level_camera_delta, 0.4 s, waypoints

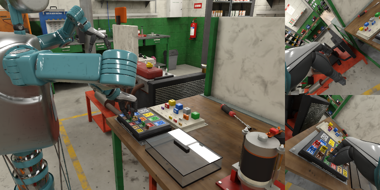R -63 423 843, 9 100 4, 90 -10 42, 0, tips 15 41 124, 16 54 126, 7 45 63. L -240 192 1179, 0 100 0, -87 0 -49, 96, tips 15 12 123, 21 -106 124, 4 -106 125. Base. Camera 480, -1 36 93, 100 2 0

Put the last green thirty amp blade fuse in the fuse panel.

R498512496500500502500t506532482i508466480m500500500 L501501500500500500500 B500500500
